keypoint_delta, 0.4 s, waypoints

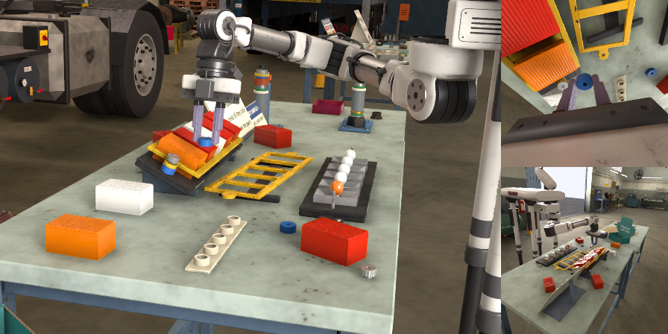R -77 295 1354, -6 98 -17, 95 1 -31, 29. Base. Camera 427, 1 25 97, 100 -4 0

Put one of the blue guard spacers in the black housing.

R524510518507501498499501501 B500500500
